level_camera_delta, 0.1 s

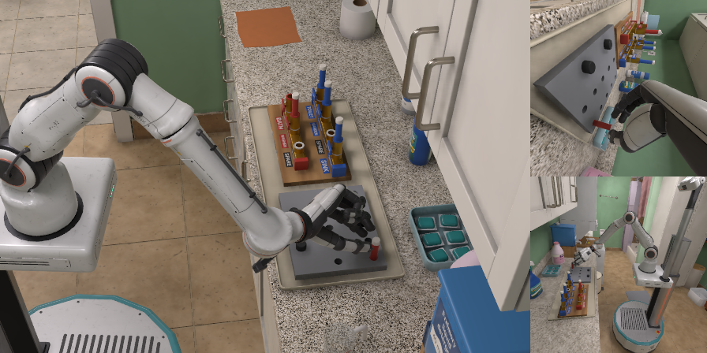R 211 1260 1072, 84 55 -4, 4 0 100, 26, tips 21 43 176, 34 90 178, 9 91 178, -14 57 94, -31 55 84. Camera 1352, 0 71 71, 100 0 0

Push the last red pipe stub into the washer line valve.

R516521500500500500499t500501500i500498499m500499500r500500500l500500500
